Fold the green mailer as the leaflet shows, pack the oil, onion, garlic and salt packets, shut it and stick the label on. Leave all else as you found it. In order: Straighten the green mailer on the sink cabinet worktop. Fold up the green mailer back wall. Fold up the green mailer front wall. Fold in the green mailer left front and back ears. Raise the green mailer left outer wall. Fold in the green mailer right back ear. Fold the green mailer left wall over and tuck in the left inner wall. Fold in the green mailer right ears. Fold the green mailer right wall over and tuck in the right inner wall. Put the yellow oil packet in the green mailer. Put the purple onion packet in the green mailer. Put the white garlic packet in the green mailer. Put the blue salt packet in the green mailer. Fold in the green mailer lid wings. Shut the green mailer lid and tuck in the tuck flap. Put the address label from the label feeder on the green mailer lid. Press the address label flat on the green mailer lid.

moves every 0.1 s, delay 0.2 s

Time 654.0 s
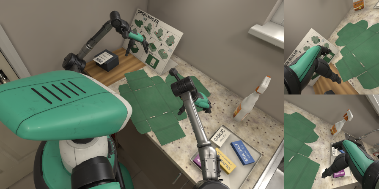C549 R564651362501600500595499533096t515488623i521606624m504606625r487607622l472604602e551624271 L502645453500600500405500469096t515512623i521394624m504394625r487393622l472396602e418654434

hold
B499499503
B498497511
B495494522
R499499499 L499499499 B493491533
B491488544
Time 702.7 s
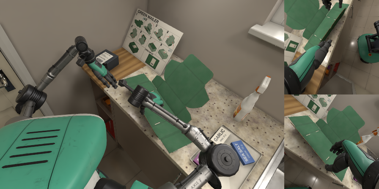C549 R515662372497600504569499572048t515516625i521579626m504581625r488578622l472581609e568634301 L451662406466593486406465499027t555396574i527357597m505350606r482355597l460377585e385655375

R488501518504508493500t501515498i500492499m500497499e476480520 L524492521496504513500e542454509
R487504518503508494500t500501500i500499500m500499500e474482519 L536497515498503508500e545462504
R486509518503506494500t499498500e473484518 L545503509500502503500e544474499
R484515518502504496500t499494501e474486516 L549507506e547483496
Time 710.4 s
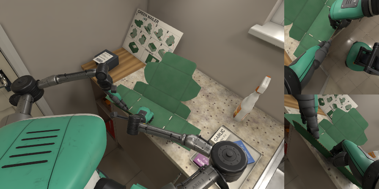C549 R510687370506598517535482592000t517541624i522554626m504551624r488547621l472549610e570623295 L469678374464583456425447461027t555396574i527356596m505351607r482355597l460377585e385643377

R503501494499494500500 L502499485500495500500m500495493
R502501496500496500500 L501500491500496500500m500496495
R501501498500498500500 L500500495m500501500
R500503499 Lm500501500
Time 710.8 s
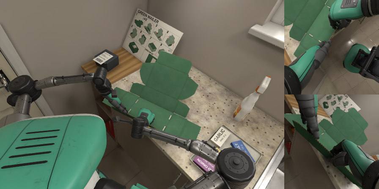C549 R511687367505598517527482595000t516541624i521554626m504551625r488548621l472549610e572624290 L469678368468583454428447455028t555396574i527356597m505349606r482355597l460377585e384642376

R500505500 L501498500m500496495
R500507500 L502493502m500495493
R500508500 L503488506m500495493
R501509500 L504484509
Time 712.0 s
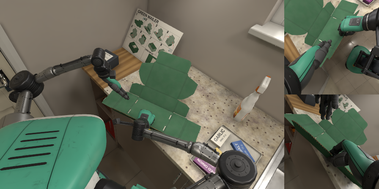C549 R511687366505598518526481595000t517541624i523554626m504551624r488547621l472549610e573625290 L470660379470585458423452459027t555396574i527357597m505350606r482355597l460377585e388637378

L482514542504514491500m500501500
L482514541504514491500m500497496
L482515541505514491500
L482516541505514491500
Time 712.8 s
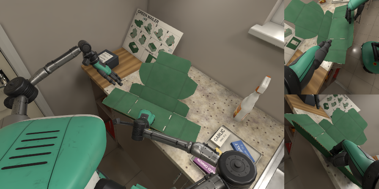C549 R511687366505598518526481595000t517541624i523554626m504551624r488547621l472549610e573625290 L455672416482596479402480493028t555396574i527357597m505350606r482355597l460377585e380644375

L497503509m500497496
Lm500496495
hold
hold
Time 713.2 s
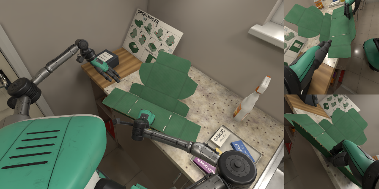C549 R511687366505598518526481595000t517541624i523554626m504551624r488547621l472549610e573625290 L452674424487598483401487503027t555396574i527357597m505351607r482355597l460377585e383645376

L500501501
R502508500 B500501501
R505508497 Lm500501500 B502503504
R509508493498501501500 Lm500497496 B503506507
R513508490498502501500 Lm500496495 B504509510
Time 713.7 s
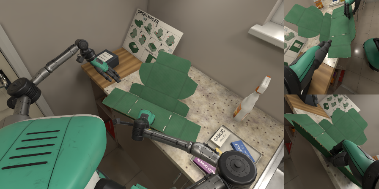C549 R511687366505598519526481595000t518541624i523555626m504551624r488547621l472549610e573625289 L451674424486598484401486502027t555396574i527357597m505350606r482355597l460377585e381645376

R515508488498503500500e509503482 B505511512
R515508487e508502481 B505511512
R514508489498502500500e508503482 B505510511
R512508491498502500500e504504488 B504508510
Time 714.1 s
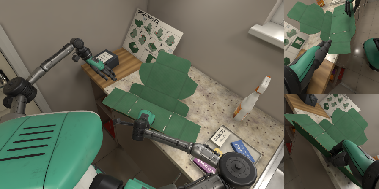C549 R511687366505598518526481595000t517541624i523555626m504551624r488547621l472549610e573626289 L445674427487598483401486500027t555396574i527357597m505350606r482355597l460377585e377645377

R508508494 B503506507
Lm500501500
Lm500497496
Lm500496495
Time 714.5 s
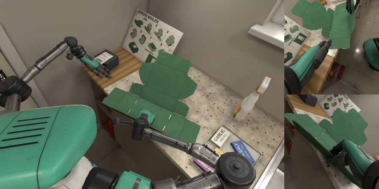C549 R511687367505598518525481595000t517541624i523555626m504551624r488547621l472549610e572626288 L438674430487598483401487497027t555396574i527357597m505350606r482355597l460377585e371645378

hold
hold
R500500501500500500500 L518510511499502499500
L537519521498504499500
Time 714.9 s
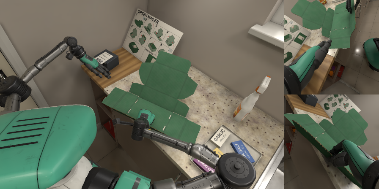C549 R511687367505598518525481595000t518541624i523555626m504551624r488547621l472549610e572626288 L438674430487598483401486497027t555396574i527357597m505350606r482355597l460377585e371645378

L546523524498504499500
L544521522499504498500m500501500
L535518517500503499500m500497496
L527514512500503499500m500496495
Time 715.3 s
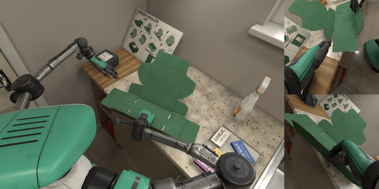C549 R510687367505598519525480595000t518541624i523555626m504551624r488548621l472549610e572626288 L450681437488597481401488501028t555396574i527357597m504350606r482355597l460377585e387646382

L523512510500502499500
L523513508500502499500
Rt502531484r501497498 L525518502
L527522495500501500500e541497491
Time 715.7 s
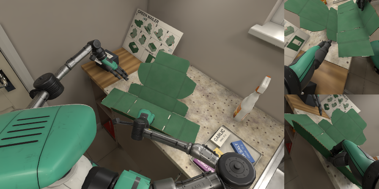C549 R510687367505598519525481595000t518541624i523555626m504551624r488548621l472549610e572626288 L463687443489597480401490505027t555396574i527357597m505350606r482355597l460377585e408644383

L521519492m500501500e510509497
L516513490m500497496e480518503
R500502501 L508506487502501501500m500496495e465518506
L500493483503502501500
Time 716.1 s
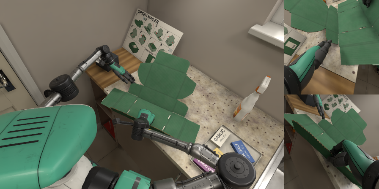C549 R511687367505598519525481595000t518541624i523555626m504551624r488548621l472549610e572626288 L474695441489597480401490507027t555396574i527357597m505351607r482355597l460377585e422643380

L492483480504502502500m500496494
L495477477506503503500m500501500
L505475472508506505500m500497496
L513475467509505506500
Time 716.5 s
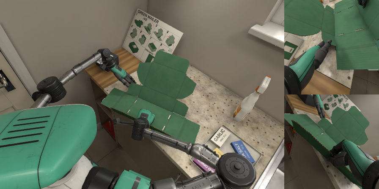C549 R511687367505598519525481595000t518541624i523555626m504551624r488548620l472549610e572626288 L474693434486598484401488509028t555396574i526357597m504350606r482355597l460377585e405649383

L516479463508499507500
L516484461506493507500i502499498
Rt501531484r500499500 L517488461504489507500i504497497
L519493467502486507500i505497497e507490501
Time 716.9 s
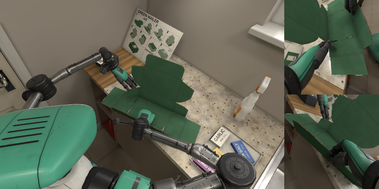C549 R511687367505598519525481595000t518541624i523555626m504551623r488547620l472549610e572626288 L478683418476597498403476507026t555396574i523359599m504350606r482355597l460377585e395646383

L521497476499484506500i505497496m500501500e515490502
L521501484496484505500
L520503489495483504500i502498498m500496495
L518503492495483502500i501499499
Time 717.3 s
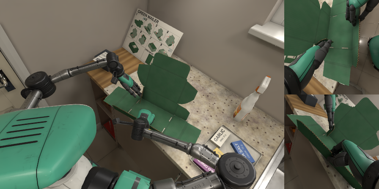C549 R510687367505598519525481595000t518541624i523555626m504551623r488546620l472549610e572627288 L485680405467594494407467486027t555396574i528357597m504352608r482355597l460377585e401642384

L516504494496485501500i500499500
L515505496496487500500i498501501m500495494
L515506498496487498500i498501501m500496494
L515507499496487497500m501496494
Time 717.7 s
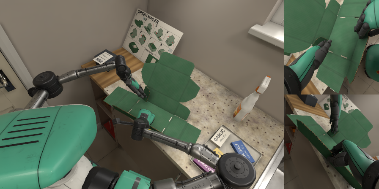C549 R510687367505598519525481595000t518541624i523555626m504551623r488546620l472549610e572626288 L491681401467592481413462468028t555396574i529355595m504350607r482355597l460377585e406642384

L514507499497487498500i499501501m501495493
L506502499499494499500m501495493
L493493499502506501500m501496492
L482487500504514502500m501496493
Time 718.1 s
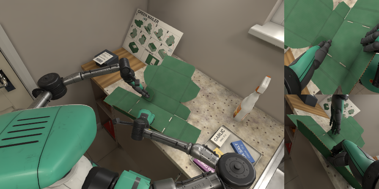C549 R510687367505598519525481595000t518541624i523555626m504551623r488546620l472549610e572626288 L498684399475592469421462452028t555396574i527357597m504349605r482355597l460377585e410644383

L479485501504517502500m501498495
L479485503504518502500m500497494
L480483506504518500500m500496494e486489501
L481482510504517498500m500502504e484491500
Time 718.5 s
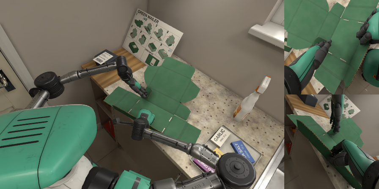C549 R510687367505598519525481595000t518541624i523555626m504551623r488546620l472549610e572626288 L491679400468593480413463467030t555396574i527357597m505345598r482355597l460377585e405642384

L481482514504517497500m500503507
L477484518503517496500
L472486523501516494500
L466491527499514494500
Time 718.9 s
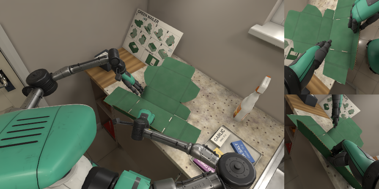C549 R510687367505598519525481595000t518541624i523555626m504551623r488546620l472549610e572626288 L484672404467594494407467486030t555396574i527357597m505345599r482355597l460377585e399639384

L461497531497511494500
L458503526495509495500
Rt499530484i496478490m500495498 L455507514494509495500
L459509495494510496500e468507491
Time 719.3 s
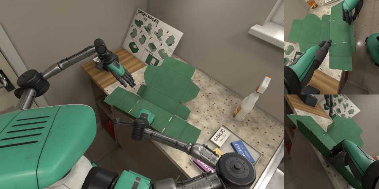C549 R510687367505598519525481595000t518541624i523555626m504551623r488546620l472549610e572626288 L468668418477597499403477509029t555396574i527357597m505346602r482355597l460377585e387642383

L467511474496510499500e465506488
L475512461497508501500e464507485
L480512455497507501500
L481513454497507501500
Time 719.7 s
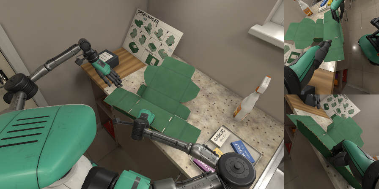C549 R510687367505598519526481595000t518541624i523555626m504550624r488546620l472549610e572626288 L453672415481598495404483523029t555396574i527357597m505346602r482355597l460377585e376644379

L480513454497508501500
L485510464497506501500
L493504483
L499501496
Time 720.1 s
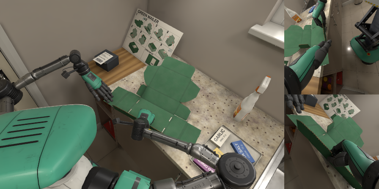C549 R511687367505598519526481595000t518541624i523555626m504551624r488546620l472549610e572626288 L443677395479598494408482534029t555396574i527357597m505346602r482355597l460377585e361647372

hold
hold
hold
R500500501499499500500
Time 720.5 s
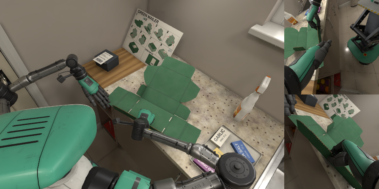C549 R511687367505598519526481595000t518541624i523555626m504551624r488546620l472549610e572626288 L441678391479597493409482536029t555396574i527357597m505346602r482355597l460377585e358647370

R500498501499498500500
R501497501500495500500
R501497500500493500500
R501498499500492500500t498530484m501494496r500498499
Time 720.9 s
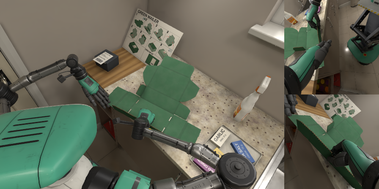C549 R511686367505598518524481595000t518541624i523555626m504551624r488547620l472549610e572626288 L441678391479597493409482536029t555396574i527357597m505346602r482355597l460377585e358647370

R501500500500493501500
R500503500500495501500
R500505500500497500500
R500505500
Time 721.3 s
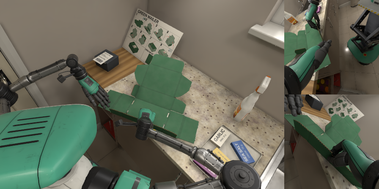C549 R511686367503598519513481597000t518541624i524555626m505551624r488547621l472549610e574628282 L441678391479597493409482536029t555396574i527357597m505346602r482355597l460377585e358647370

R500505500
R500507500
R501509500
hold
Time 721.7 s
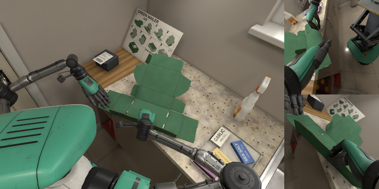C549 R511687367503598520512480597000t518541624i524555626m505551623r488547620l472549610e574628282 L441678391479597493409482536029t555396574i527357597m505346602r482355597l460377585e358647370

Rt501531484i496480491m500494498
hold
hold
L496504481500497500500
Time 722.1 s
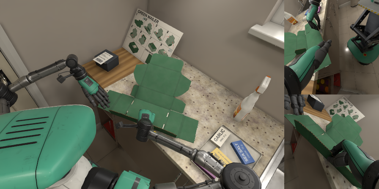C549 R510687366503598520511480597000t518542624i521555626m504551624r488547620l472549610e574628282 L441678391479597493408482536029t555396574i527357597m505346602r482355597l460377585e358647370

L492510460500493500500
L494515455500492500500
L501520462500493500500
R502508502 L515525481e500503499
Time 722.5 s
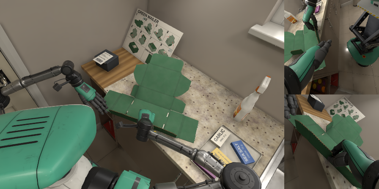C549 R510687366503598520511480597000t518542624i520555626m504551624r488547620l472549610e574628282 L438681379479597492406482530029t555396574i527357597m505346602r482355597l460377585e352647366

L526526503
R502508502 L523514523502499501500
L513501534504499503500
L508492540506499502500l500502502
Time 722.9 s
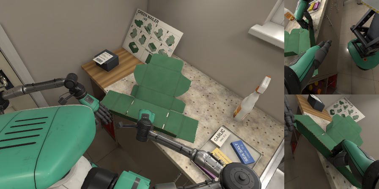C549 R510687367503598520511480597000t518542624i520555626m504551624r488547620l472549610e574628282 L445691375478597492405481525029t555396574i527357597m505346602r482355597l460377585e354649367

L509489541506500502500
L519486533506501504500r500500501l499500499
L530484525506503505500r499500501
L537487520504504506500r499500500e545492524
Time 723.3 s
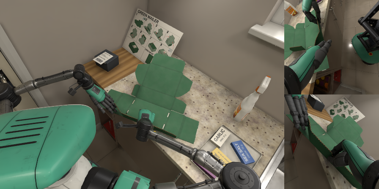C549 R510687367503598520511480597000t518542624i520555626m504551624r488547620l472549610e574628282 L451687392474597500406475523029t555396574i527357597m505346602r483356598l460379587e365650374

L540491516502505507500m500499499r499500500l500499499
L541493508499505509500m499499498r500499499
L539494499497503510500
L530494487497500510500m499499498
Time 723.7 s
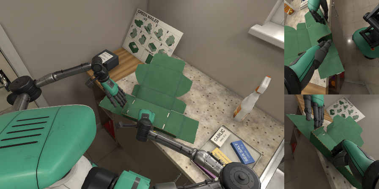C549 R510687367503598520511480597000t518542624i520555626m504551624r488547620l472549610e574629282 L467682398464593505412464529029t555396574i527357597m505347603r482355598l460377585e387646382

L519494477497497509500i500499499m499500500r500499498
L510496475499497507500
L505499479500498505500i501498498m500500501r500500499
L502500488r500501501
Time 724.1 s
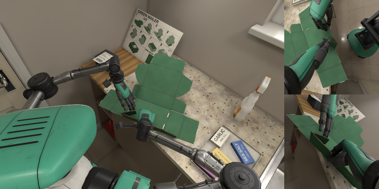C549 R510687367503598520511480597000t518542624i520555626m504551624r488546620l472549610e574629282 L475679389451587501417453528029t555396574i526357598m504347602r482354597l460377585e400644384

L501500497
Li502500499
Li502500500
hold
hold
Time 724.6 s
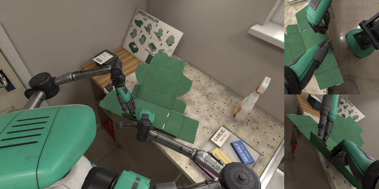C549 R510687367503598520511480597000t518542624i520555626m504551624r488546620l472549610e574629282 L475679386449586501417451528030t555396574i527356596m504346602r483355597l460377585e401644384

hold
L502501502
hold
hold
hold
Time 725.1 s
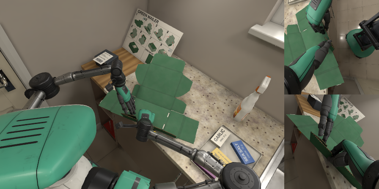C549 R510687367503598520511480597000t518542624i520555626m504551624r488546620l472549610e574629282 L476679386449586501417451528030t555396574i527356596m504346602r483355597l460377585e401644384

L499494513500501498500
L497488526500502495500i500501500
Ri499479491 L491481530500503494500
L485477526502503493500e483489499
L475475520504501491500
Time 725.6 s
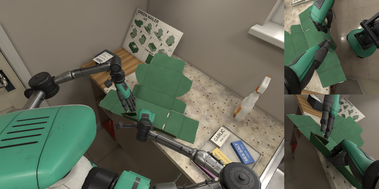C549 R510687367503598520511480597000t518542624i520555626m504551624r488546620l472549610e574629282 L475677391452588502416454529029t555396574i527357597m504346602r483355597l460377585e401643384

L466477512504498489500
Ri495478490 L460487502503492489500i500500501
L459497493502487490500
L457505489501486490500
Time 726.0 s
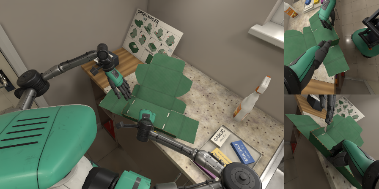C549 R511687367503598520512480597000t520542624i524555627m504550624r488546620l472549610e574628282 L464665400467594506409467526029t555396574i527357596m504346602r482355597l460377585e382641381

L455510489501485490500
L454515489500485490500
L453520489500486491500i500500499
L453524490500486492500
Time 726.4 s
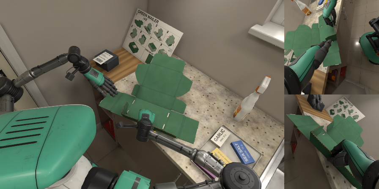C549 R511687367503598520511480597000t519542624i520555626m504551624r488546620l472549610e574628282 L445668395482598503402482505029t555396574i527357597m504346602r483355597l460377585e354644367

L455526491500486492500
L459530492500487492500
L466536493499489493500e479477448
L482544497499494496500i500500501e492493476
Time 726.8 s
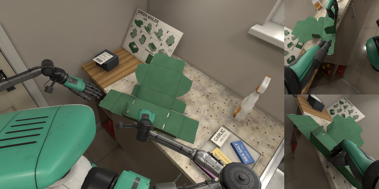C549 R511687367503598520511480597000t518542624i520555626m504551624r488546620l472549610e574628282 L425679391495600501401495484029t555396574i527357596m504346602r483355597l460377585e333635340

L497546501
L503530502
L502511501
hold
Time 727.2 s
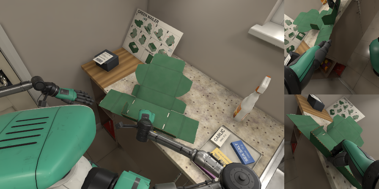C549 R511687367503598520511480597000t518542624i520555626m504551624r488546620l472549610e574629282 L419695390501600500403501476029t555396574i527357597m504346602r482355597l460377585e331633335

Li500500499
Rt500530484m501493496r500499500
L501503502
L502515505
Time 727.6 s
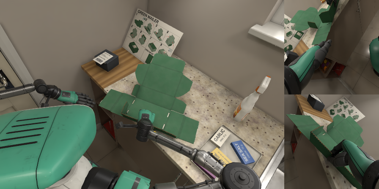C549 R511687367503598520511480597000t518542624i520555626m504551624r488546620l472549610e574629282 L419698390500600500403500476029t555396574i527357597m504346602r482355598l460377585e331633336

L504528508500501500500
L509530510i500500501
L514526510500501500500
L519518508
